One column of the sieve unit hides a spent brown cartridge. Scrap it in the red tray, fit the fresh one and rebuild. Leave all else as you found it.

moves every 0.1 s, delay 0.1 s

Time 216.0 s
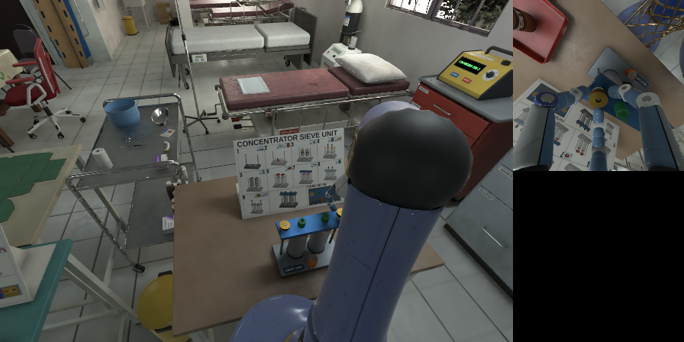C544 R564639357500600500408500460030t500477646i520512646m481511647e536534293

R500499500500507500500t500499500i499500500m502499499
R500500500500527500500t500503499i495497498m506496497
R500500499500548500500t500507497i491495495m510494495e494501502
R500500500500559500500t500508497i490494495m512492494
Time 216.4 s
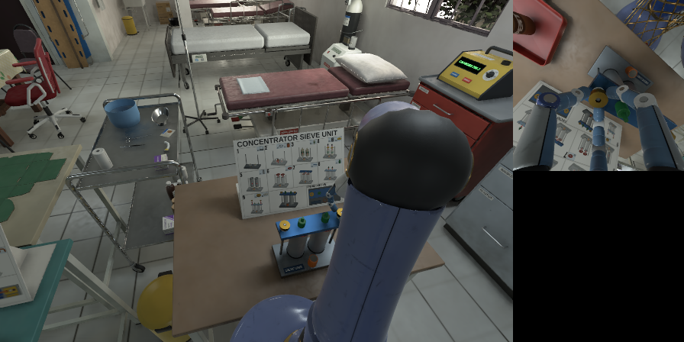C544 R564639357500600500401500486026t500478646i518510646m482511646e535534294

R500500500500561500500t500508496i490495495m513491493
R501499500500560500500t500509496i488495495m513490493
R501499499499561500500t500510496i487495494
R500499499499561500500t500509496m513489492
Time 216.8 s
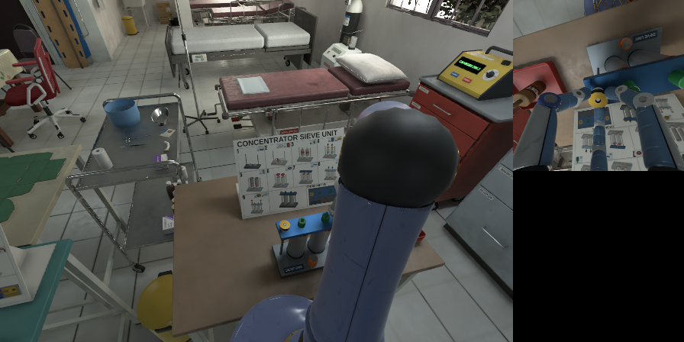C544 R564639357500600500426500568024t500479645i518509645m484511646e533534294

R500499499500561500500
R500499499500560500500
R500499499500561500500e492501504
R500499499500561500500
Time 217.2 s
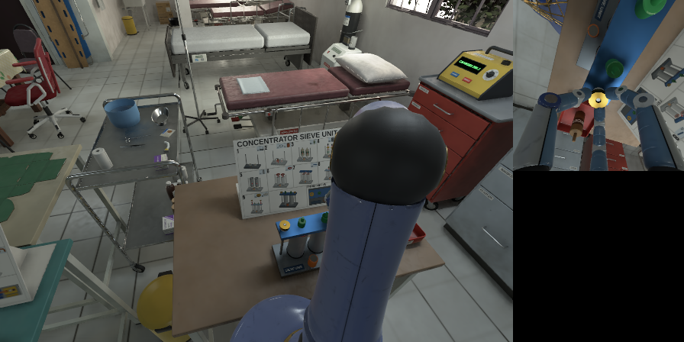C544 R564639357500600500507500600024t500480645i517510645m484511646e530535295

R500500499500561500500
R500500499500561500500
R500499499500561500500
R499499499499560500500
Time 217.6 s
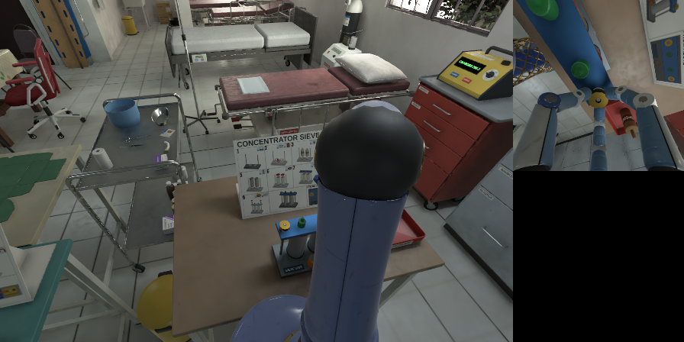C544 R564639357500600501582499557024t500480645i517509645m484511646e527535297

R499500500499561500500e487504507
R499500500500561500500
R499499500500561500500i486496494m512489493
R499499500500560500500e482506509
